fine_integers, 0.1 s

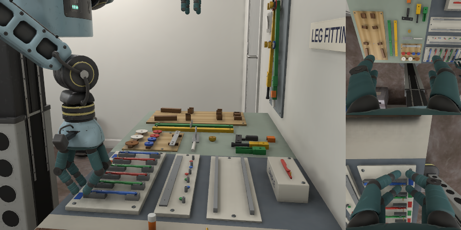R 259 -378 37, 0 0 -100, -100 1 0, 7, tips 19 -12 131, 19 12 131, -19 12 131, -19 -12 131. L 434 124 409, 0 0 -100, 0 -100 0, 112, tips 19 66 131, 19 -66 131, -19 -66 131, -19 66 131. Base. Camera 515 -957 316, -13 97 -23, 99 13 -1
25924,-37826,3688,-22058,22336,2,746,1867,-1194,13082,1857,1172,13080,-1857,1219,13071,-1857,-1193,13092,43426,12437,40891,-31396,-4,30,11170,1857,6611,13104,1857,-6609,13104,-1857,-6610,13103,-1857,6614,13101,0,0,0

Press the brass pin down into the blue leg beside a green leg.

24960,-37837,4154,-22071,22343,11,755,1867,-1201,13079,1857,1185,13076,-1857,1191,13050,-1857,-1155,13097,43408,12457,40896,-31394,-3,15,11170,1857,6611,13104,1857,-6609,13104,-1857,-6610,13103,-1857,6614,13101,-10,-1,2
